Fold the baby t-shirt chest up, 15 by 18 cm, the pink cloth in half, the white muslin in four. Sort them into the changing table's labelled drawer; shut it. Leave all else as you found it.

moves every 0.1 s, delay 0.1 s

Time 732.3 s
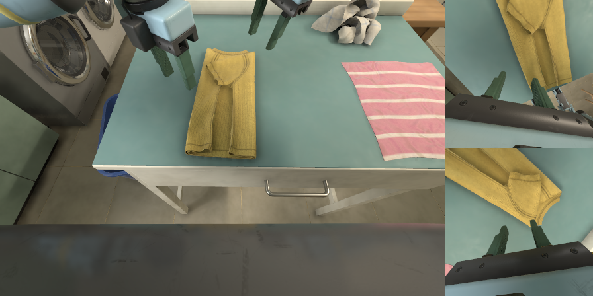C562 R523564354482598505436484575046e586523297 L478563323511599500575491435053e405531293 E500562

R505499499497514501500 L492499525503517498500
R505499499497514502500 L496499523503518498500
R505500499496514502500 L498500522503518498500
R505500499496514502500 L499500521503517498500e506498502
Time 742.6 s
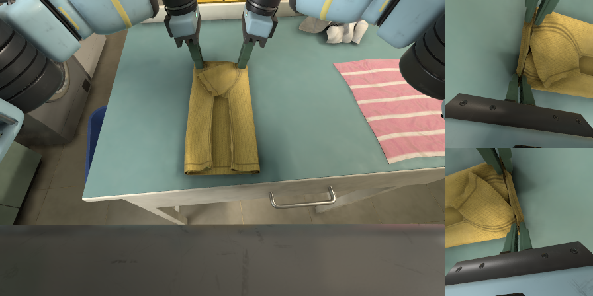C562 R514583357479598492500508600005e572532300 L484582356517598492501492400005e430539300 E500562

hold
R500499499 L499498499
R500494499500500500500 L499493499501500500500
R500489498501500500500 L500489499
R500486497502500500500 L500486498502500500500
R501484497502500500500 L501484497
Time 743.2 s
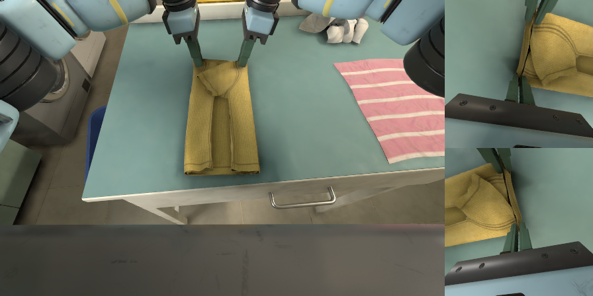C562 R514580356479598493500508600005e572531300 L484579356517598493501493400005e429538299 E500562

R500484497502500500500 L500484496502500500500
R500482495503500500500 L500483495503500500500
R500481494503500500500 L499482494503500500500
R500481492503500500500 L500481492503500500500
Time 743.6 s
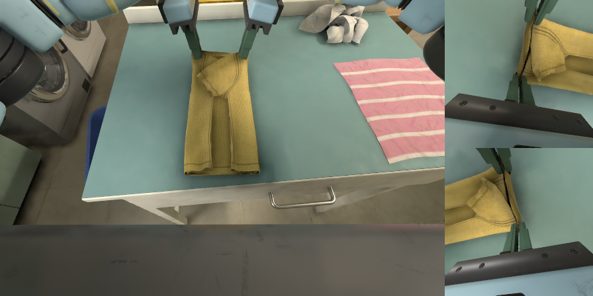C562 R514572354479598497500503600005e577526299 L484571354517598497501497400004e425534299 E500562

R500481491504500500500e511486496 L500481491504500500500
R500482490504500500500e512485495 L500482490504500500500
R500483489503500500500 L500484489503500500500
R500485487504500500500 L500485488503500500500
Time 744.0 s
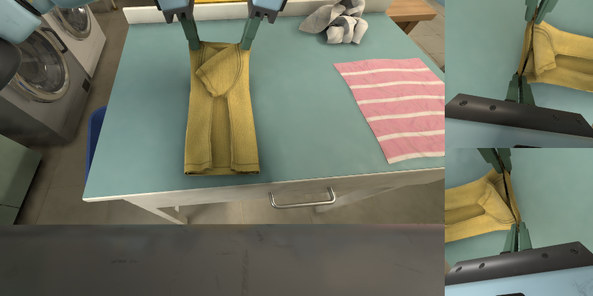C562 R514565351479598502500498600005e580521298 L484564350517599503501503400004e422532298 E500562

R500486486505500500500 L500486486504501499500
R500488484504500500500 L500487484505501499500e485493496
R500489484504500500500 L500489484504500500500
R501491485504500500500 L500491485504500500500
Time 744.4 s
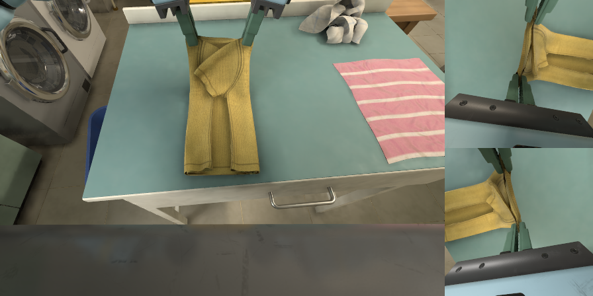C562 R514558343479597509500491600005e587517295 L484557343518598510500510400004e415529296 E500562

R500492486503500500500 L500493485504500500500
R500494486503500500500 L500495486503500500500
R500496486503499500500 L500495487502500500500
R501497488502500500500 L500496488502500500500
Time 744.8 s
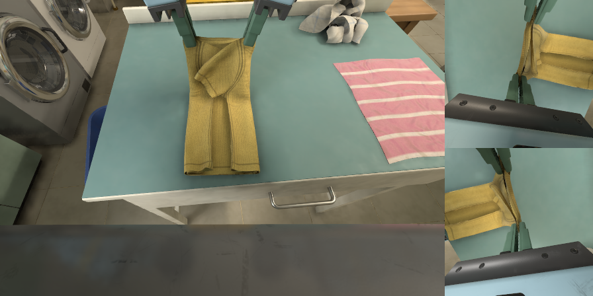C562 R514555338479597514500485599005e591515293 L484555338517597515500515401004e412528295 E500562

R500497490501500500500 L500498490502500500500
R500498494501500500500 L500499494
R500500498
hold
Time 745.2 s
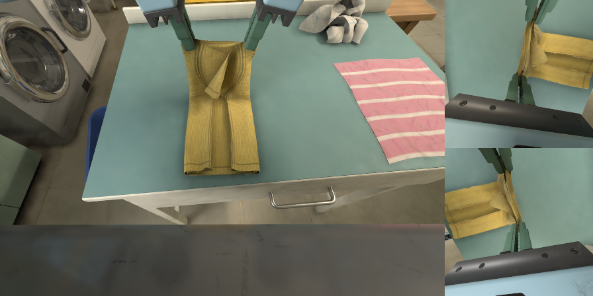C562 R514554334479596517500483599005e593514292 L484553334517597518501518402004e410528294 E500562

hold
hold
hold
hold
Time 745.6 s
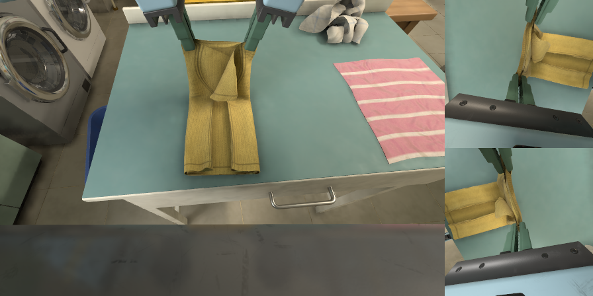C562 R514554333479596517500483599005e593514292 L484553333517597517501517402004e410528294 E500562

hold
hold
hold
hold
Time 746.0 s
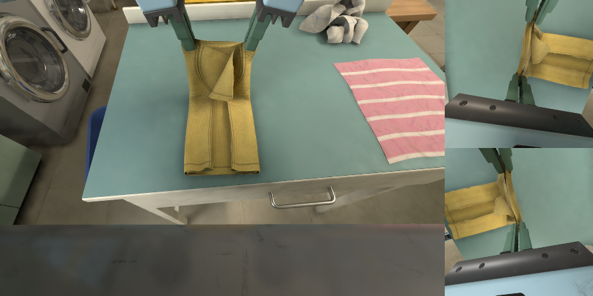C562 R514554333479596517500483599005e593514292 L484553333517597517501517402004e410528294 E500562

hold
hold
hold
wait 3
B494500500
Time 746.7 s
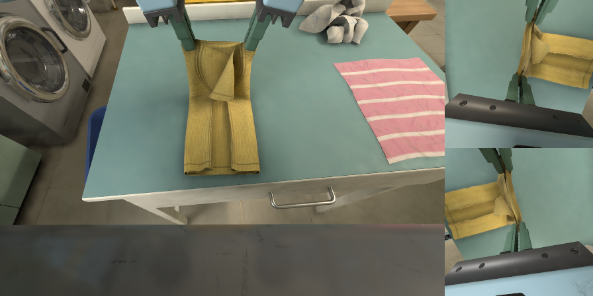C562 R514554333479596517500483599005e593514292 L484553333517597517501517402004e410528294 E500562

B481500500
B467500500
R500497496 B459500501
B462500501
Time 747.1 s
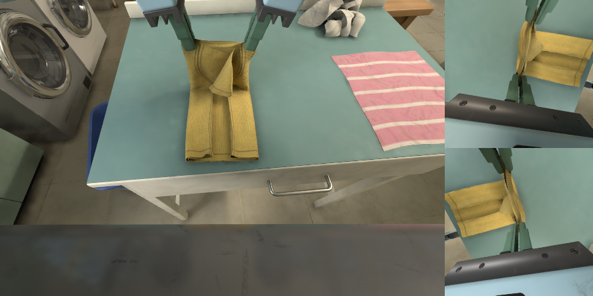C562 R514554333479596516500483599005e593514294 L484553333517597517501517401004e410528297 E500562

B474500500
hold
hold
hold
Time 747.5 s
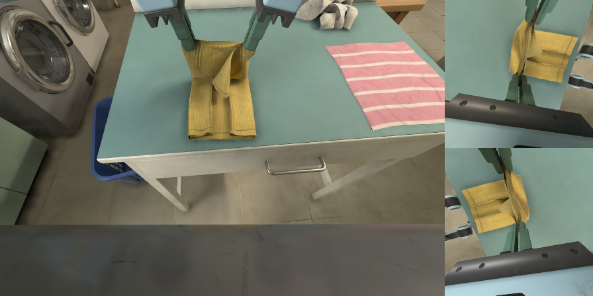C562 R514554334479596517500482598005e593514292 L484553334517597518501518402004e410528295 E500562

hold
hold
hold
hold
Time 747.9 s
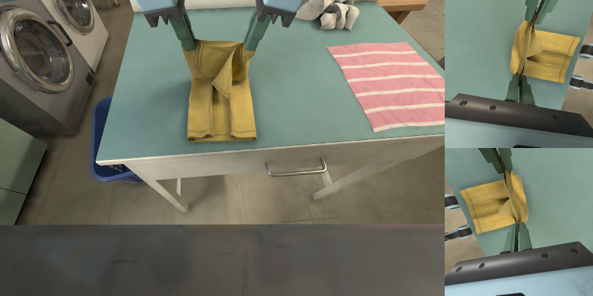C562 R514554334479596517500483599005e593514292 L484553334517597517501517402004e410528295 E500562

hold
hold
hold
hold
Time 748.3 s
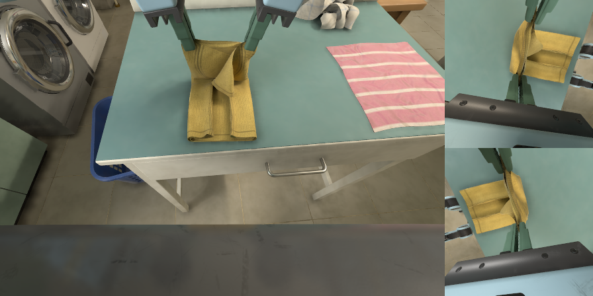C562 R514554334479596517500483599005e593514292 L484553333517597517501517402004e410528294 E500562

hold
R500502496501500500500 L500502496501500500500
R500504491502500500500 L500504491502500500500
R501505488503500500500 L500505488503500500500
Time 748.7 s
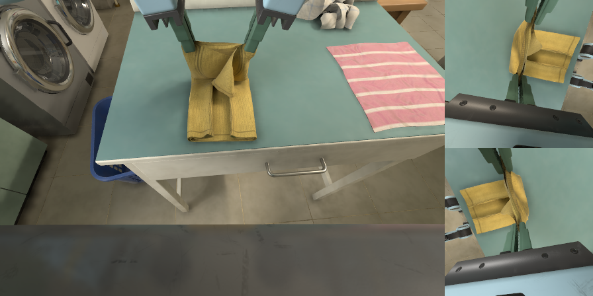C562 R514555332479596518500482598005e594514292 L484554332517597518501518402004e409528294 E500562

R501506487504500500500 L501506487504500500500
R501507486504500500500 L501507486504500500500
R501508485504500500500 L500508485503500500500
R500510485504500500500 L500510485504500500500
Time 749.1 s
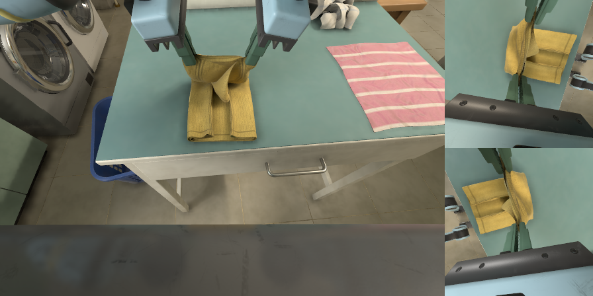C562 R514557326479595523500476597005e597514290 L485557326517596524501524403004e406530293 E500562

R500511485505500500500 L500511484505500500500
R500512486505500500500 L500512485505500500500
R501513486505500500500 L500513486505500500500
R501514486505500500500 L500514486505501500500
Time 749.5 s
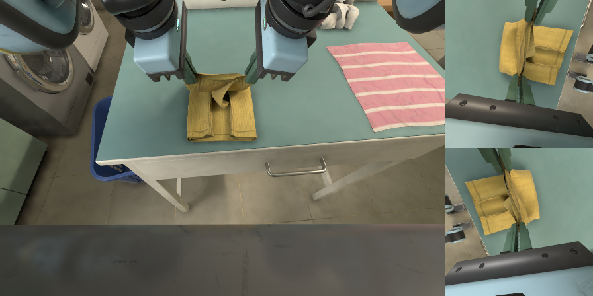C562 R514563319479593531499468595005e601516289 L485563319517593532501532405004e402533292 E500562

R500514487505500500500 L500514487505501500500
R500515489506500500500 L500514488505500500500
R500514490506500500500e500502500 L500514489505500500500
R500513491505500500500e501501500 L500513491505500500500
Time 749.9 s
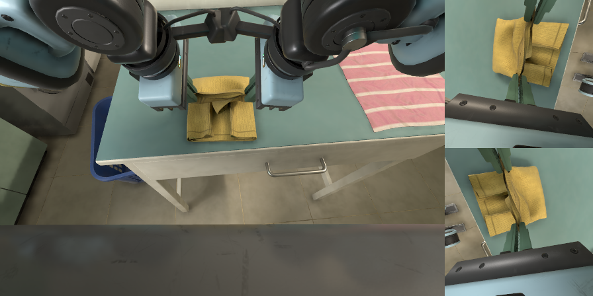C562 R514569315479590538500461592005e602517289 L485568314517591538500539408004e401535291 E500562

R500512492505500500500 L500512492505500500500e497503499
R500512494504500500500 L500511493505500500500
R500509496503500500500 L500509495504500500500
R500505497502500499500
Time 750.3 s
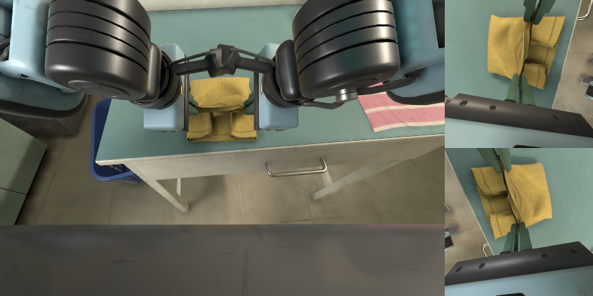C562 R514574311479587544500454589005e602519289 L485573311517587545500546411004e400537291 E500562

L500502499
R500500500
hold
hold
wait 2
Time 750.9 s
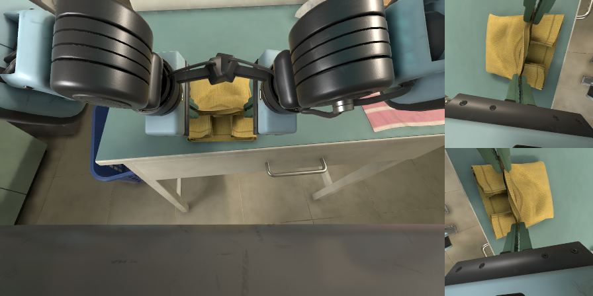C562 R514574311479587546499453588005e602519289 L485574311517587546500547412004e400538291 E500562

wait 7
R500502499 L499502501
R500504499 L499504501
R500505499499500500500 L500505501
R500505499 L500504501499500500500
R500505499 L500504501
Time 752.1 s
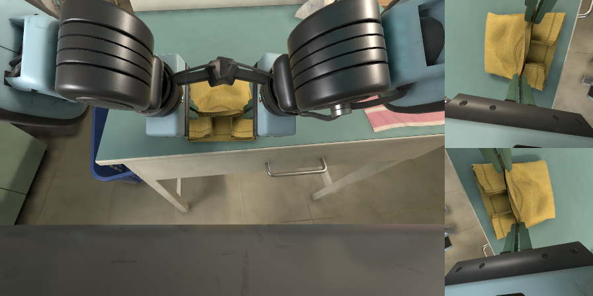C562 R514576311479587545499454589005e602520290 L485575311517587546500547411004e400539291 E500562

R500504498499500500504 L500504501499500500504
R500503497496500500500 L500503499496500500500
R501502496494500500510 L500502497494500500508
R501502495493500500500 L500502496493500500500
